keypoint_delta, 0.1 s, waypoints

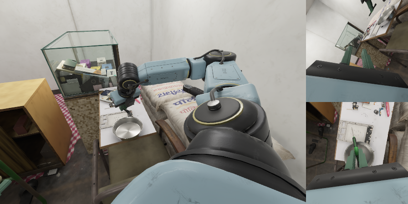R -137 366 490, -27 89 37, 77 -3 64, 11. L -391 351 160, 18 0 98, 30 95 -6, 30. Camera 1237, 0 57 82, 100 0 0

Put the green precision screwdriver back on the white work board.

R554529562517490536504491514 L499501500501498500500499499
